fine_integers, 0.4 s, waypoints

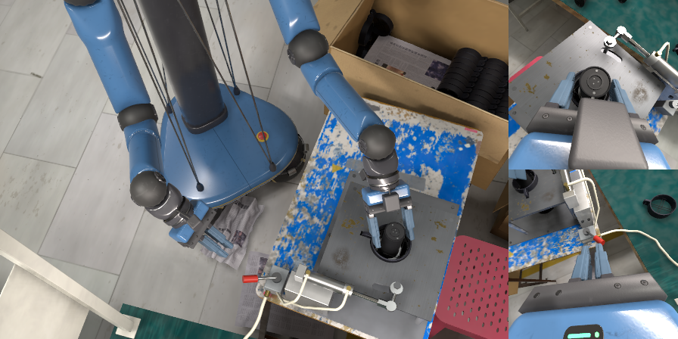R 647 -222 931, 61 35 -71, 50 -87 0, 12. L 815 118 905, 71 -23 -67, -31 -95 -1, 66. Camera 1080 -265 2092, -43 15 -89, 49 86 -9
64723,-22198,93135,-26395,-7086,-10925,1220,81505,11839,90517,27299,-4331,12161,6612

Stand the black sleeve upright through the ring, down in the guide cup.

64703,-22194,93153,-26394,-7086,-10929,1220,76671,13322,95559,27298,-4331,12167,6612
